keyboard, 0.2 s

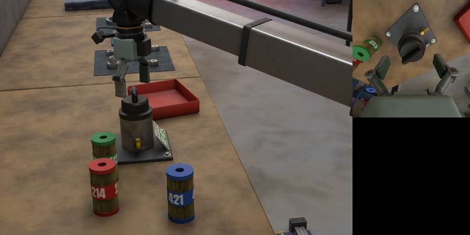R -119 487 1297, 0 100 0, 46 0 89, 96. Base. Camera 646, -1 40 92, 100 3 0

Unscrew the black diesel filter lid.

> f17 w1
